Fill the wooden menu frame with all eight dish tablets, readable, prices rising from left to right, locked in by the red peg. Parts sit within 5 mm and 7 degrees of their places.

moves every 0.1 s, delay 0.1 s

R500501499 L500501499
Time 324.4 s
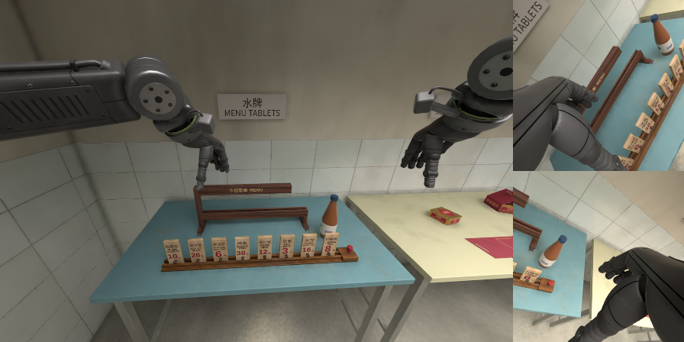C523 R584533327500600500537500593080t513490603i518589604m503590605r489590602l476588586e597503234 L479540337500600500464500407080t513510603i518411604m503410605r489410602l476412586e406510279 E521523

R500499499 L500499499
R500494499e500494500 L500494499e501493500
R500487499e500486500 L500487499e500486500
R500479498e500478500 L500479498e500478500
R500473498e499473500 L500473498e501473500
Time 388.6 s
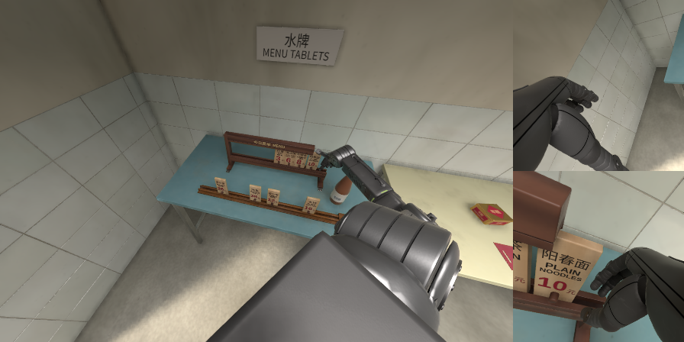C547 R581648394476596515554500584023t513522604i517558605m503557605r489557602l476559591e594600293 L394531266500600500562500421080t513510603i518411604m503410605r489410602l476412586e408501173 E461547

R468506506508492515500
R468504507510491517500i500499500
R471504507509491517500e496504499
R479503505507494512500e498501500
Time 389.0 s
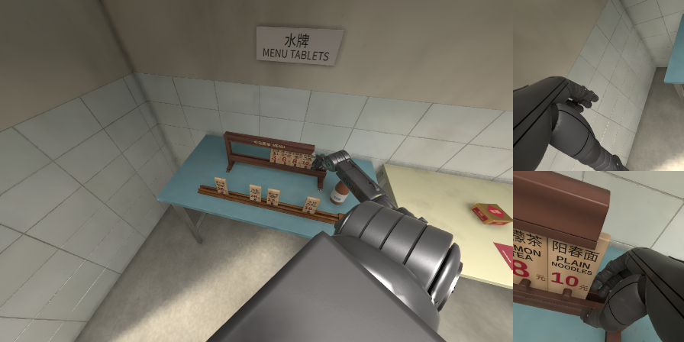C547 R569650396458588521545501589023t513522604i517557605m503557605r489557602l476559591e592603293 L394531266500600500562500421080t513510603i518411604m503410605r489410602l476412586e408501173 E461547

Re500499501
R496500501
hold
hold
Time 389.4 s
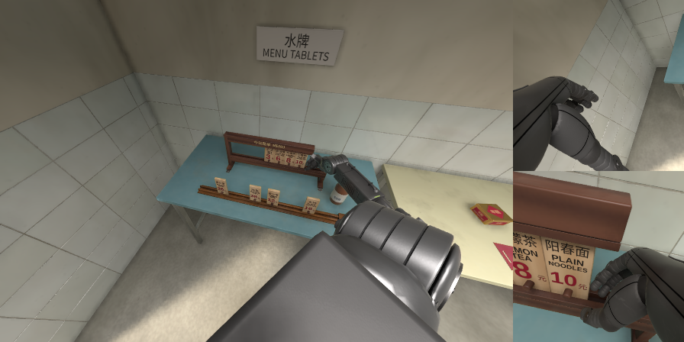C547 R566650397452585523543500590023t513522604i517557605m503557605r489557602l476559591e592603293 L394531266500600500562500421080t513510603i518411604m503410605r489410602l476412586e408501173 E461547

Ri501500500
Re494507497
Re481520494
Re467531493
Re457536494
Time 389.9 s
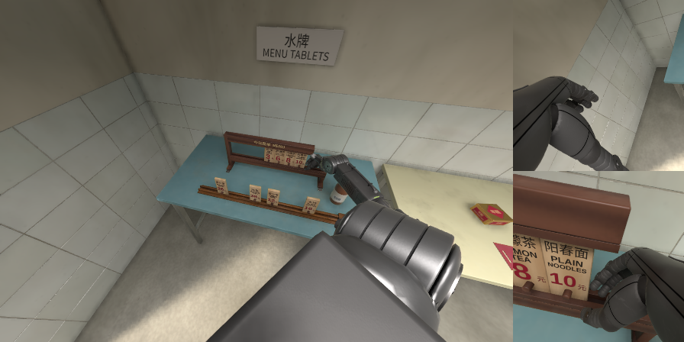C547 R566649397452585523543500590023t513522604i518557605m503557605r489557602l476559591e587608292 L394531266500600500562500421080t513510603i518411604m503410605r489410602l476412586e408501173 E461547

Re450535497
Re453528500
hold
Ri499500500
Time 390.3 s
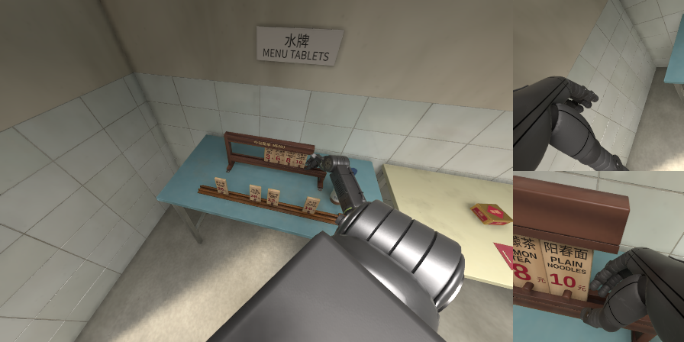C547 R566649397452585523543500590023t513522604i518557605m503557605r489557602l476559591e573617291 L394531266500600500562500421080t513510603i518411604m503410605r489410602l476412586e408501173 E461547

hold
R500501499
hold
hold
R504493487
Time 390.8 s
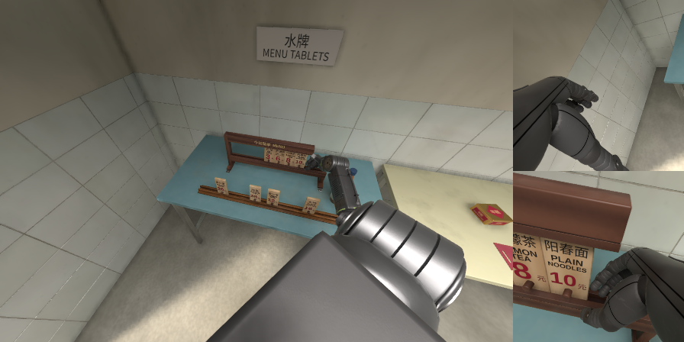C547 R566650397452585523543500590023t513522604i517557605m503557605r489557602l476559591e572618291 L394531266500600500562500421080t513510603i518411604m503410605r489410602l476412586e408501173 E461547

R507485473500499500500
R501477458500496501500
R490473450501493501500
R474475448500490501500
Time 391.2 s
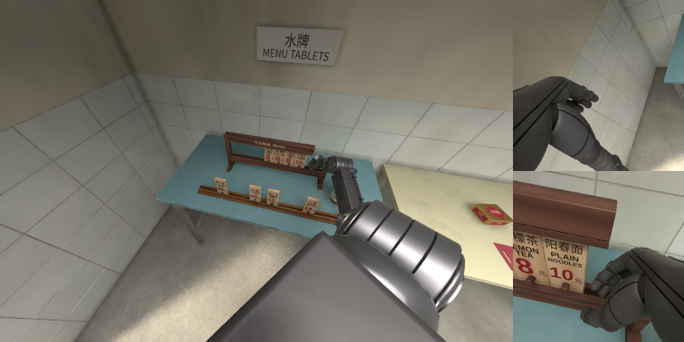C547 R567645389452585522541500591023t513522604i517557605m503557605r489557602l476559591e575619282 L394531266500600500562500421080t513510603i518411604m503410605r489410602l476412586e408501173 E461547

R460479451500489501500
R448486457500490502500
R440492462500491502500
R436496466500493502500
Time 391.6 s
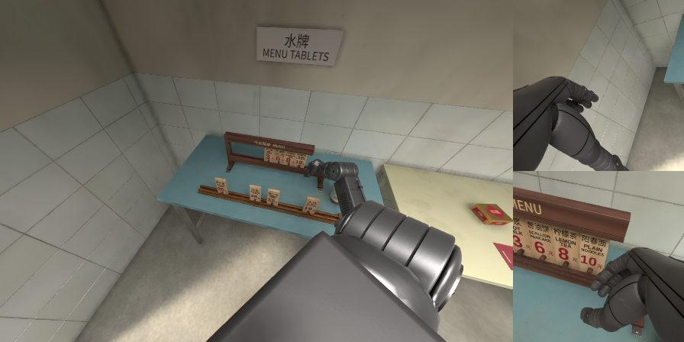C547 R554638374449584517532499595023t513522604i517557605m503557605r489557602l476559591e574622271 L394531266500600500562500421080t513510603i518411604m503410605r489410602l476412586e408501173 E461547

R435498467500495501500e480510481
R438501470e486507483
R443506472e496502486
R456518478e497501486
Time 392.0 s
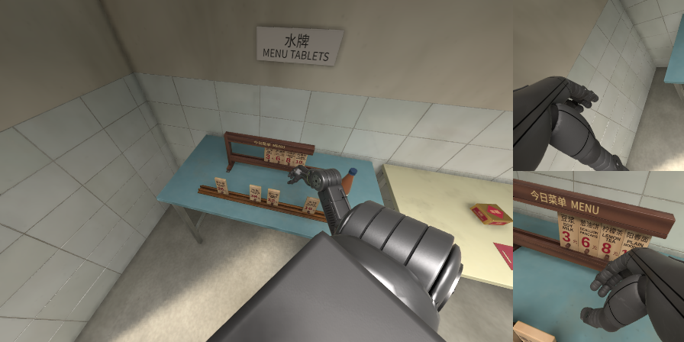C547 R534638364448584515527500596023t513522604i517557605m503557605r489558602l476559591e569624265 L394531266500600500562500421080t513510603i518411604m503410605r489410602l476412586e408501173 E461547

R469529484e501499488
R483536491e506497492
R492536495
R498526498500499500500
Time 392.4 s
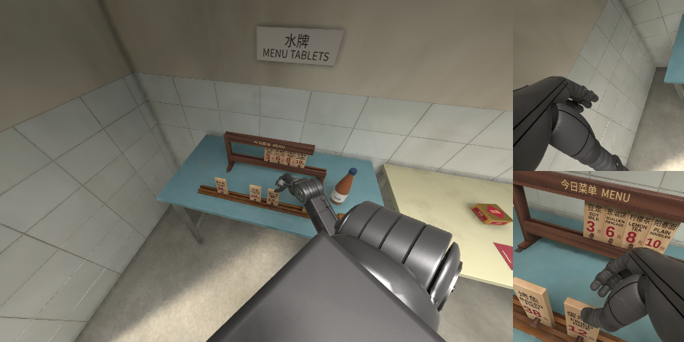C547 R524646360448584515527500596023t513522604i517557605m503557605r489558602l476559591e570624262 L394531266500600500562500421080t513510603i518411604m503410605r489410602l476412586e408501173 E461547

hold
hold
hold
hold
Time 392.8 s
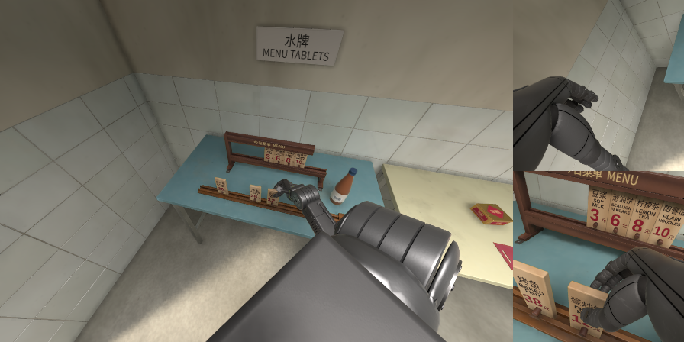C547 R524651359448584514526500597023t513522604i517557605m503557605r489558602l476559591e570624261 L394531266500600500562500421080t513510603i518411604m503410605r489410602l476412586e408501173 E461547

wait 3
R501501500
hold
hold
Rt500505500i500495500m500495500r500494500l501495500
hold
Rt500505500i500494500m500494500r500494500l500495500
Rt500504500i500494500m500494500r500494500l500496500
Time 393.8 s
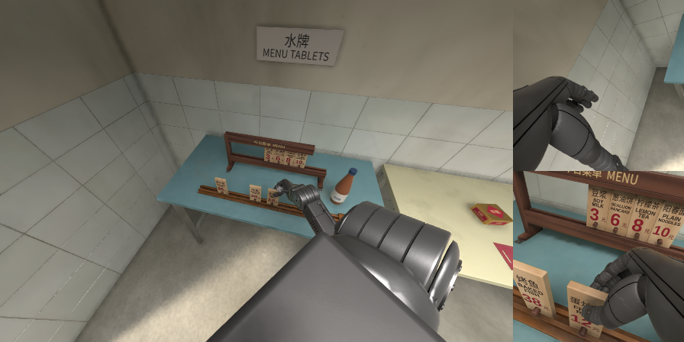C547 R524651359448584514526500597014t513526605i517552606m503552606r489552602l477554591e570624261 L394531266500600500562500421080t513510603i518411604m503410605r489410602l476412586e408501173 E461547

Rt500504500i500494500m500494500r500494500l500496500
Rt500504500i500494500m500494500r500494500l500496500
Rt499500500i500495500m500494500r500494500l500496500
R500501500t500505499i500497499m500499499r500498499l500493500
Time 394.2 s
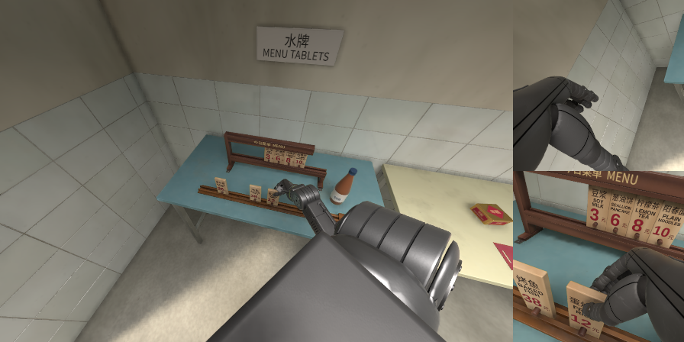C547 R524651359448584514526500597008t513526605i517546606m503546606r489546603l477549591e570624261 L394531266500600500562500421080t513510603i518411604m503410605r489410602l476412586e408501173 E461547

Rt501511497i500496498r501498499
Rt502517494i500496497m500499498r501497499
R500492500t501515495r501498499
R501477500t501514495i500492497m500495498l500498500
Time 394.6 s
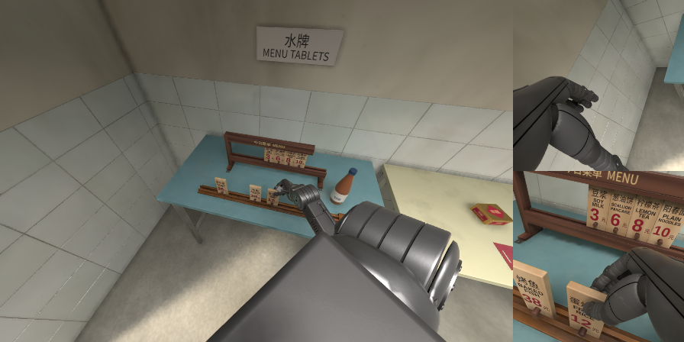C547 R524650359448584514526500597006t513529604i518548605m503548605r489547603l477544591e570624261 L394531266500600500562500421080t513510603i518411604m503410605r489410602l476412586e408501173 E461547

R504462504t501513496r500496498
R511454512r500497498
R521455524t500513496r500498499
R531458535
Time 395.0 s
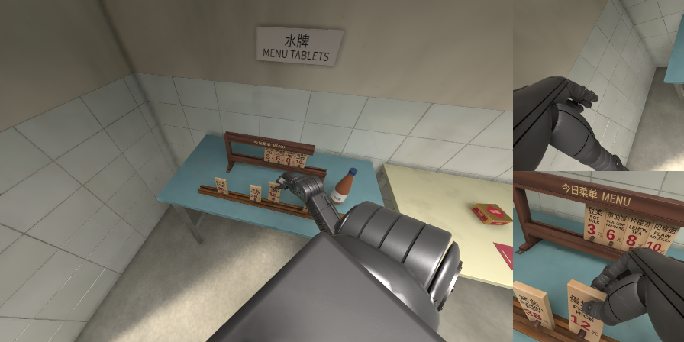C547 R527638363448584515526500597006t514529605i518547606m503546605r489545602l477542591e573622267 L394531266500600500562500421080t513510603i518411604m503410605r489410602l476412586e408501173 E461547

R539466538501499500500m501497499r501500500
R544475534502498500500
R549484525
R556493516502498500500
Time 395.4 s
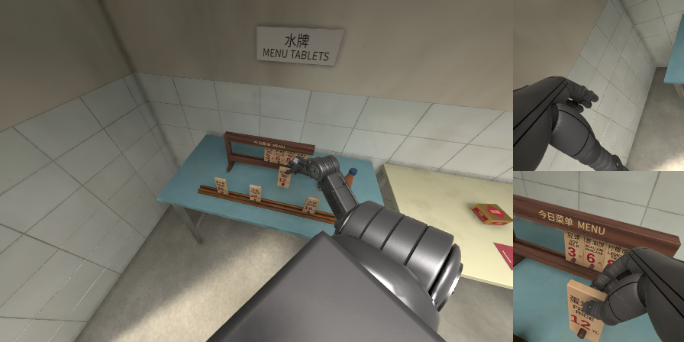C547 R540629373447584514524499597006t514529605i518548606m504547606r490546602l477542591e581617277 L394531266500600500562500421080t513510603i518411604m503410605r489410602l476412586e408501173 E461547

R564497511502498500500
R569498508503498500500
R568496507503498500500
R562494506503498500500
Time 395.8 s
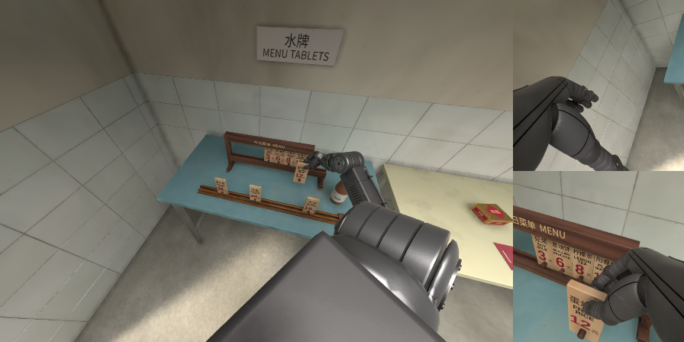C547 R560627377447583515522497598006t514529605i518548606m504547606r490546602l477542591e589612276 L394531266500600500562500421080t513510603i518411604m503410605r489410602l476412586e408501173 E461547

R552495510
R542497517502499500500
R532501530502499499500
R524505544
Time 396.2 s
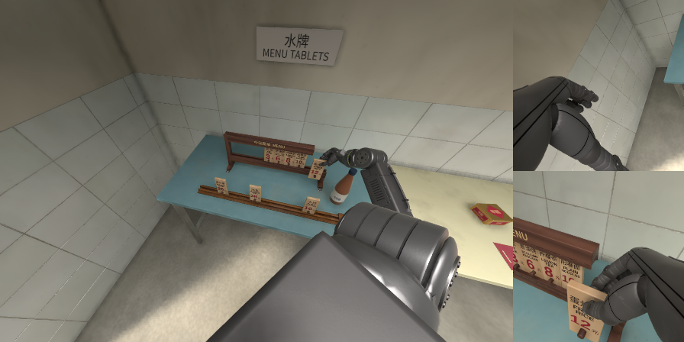C547 R576626383446583515520494598006t514529605i518548606m504547606r490546602l477542591e593607279 L394531266500600500562500421080t513510603i518411604m503410605r489410602l476412586e408501173 E461547

R517507550
R512508548
R508506536
R504504521
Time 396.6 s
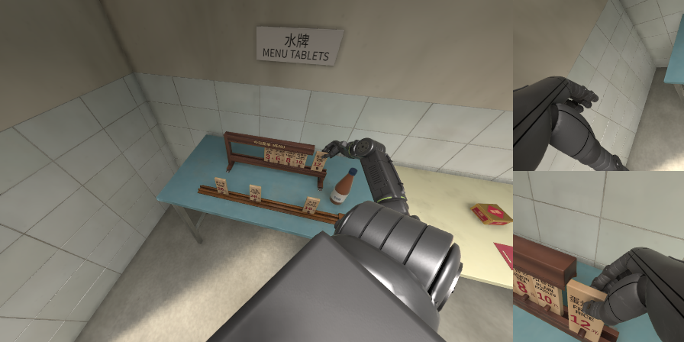C547 R580628396446583515519494598006t514529605i518548606m504547606r490546602l477542591e592603293 L394531266500600500562500421080t513510603i518411604m503410605r489410602l476412586e408501173 E461547

hold
hold
R500500500
hold
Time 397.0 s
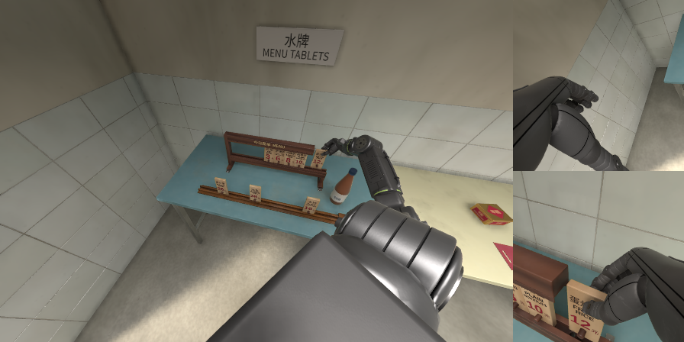C547 R581629399447583516520494598006t514529605i518548606m504547606r490546602l477542591e592602295 L394531266500600500562500421080t513510603i518411604m503410605r489410602l476412586e408501173 E461547

hold
R499502499499500500500
R497504498498500501500
R497505498
R497504499498500500500
R498505499499500500500
